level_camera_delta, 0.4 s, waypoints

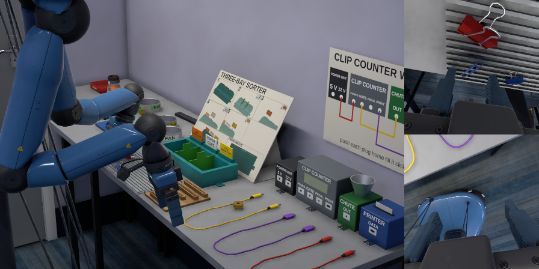R -76 713 1373, 19 98 7, 35 0 -94, 94. L -308 819 1996, -33 92 -21, 53 0 -85, 46. Base. Camera 851, 0 35 94, 100 0 0

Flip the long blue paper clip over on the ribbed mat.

R500500500 L500510499499500501482 B500500500
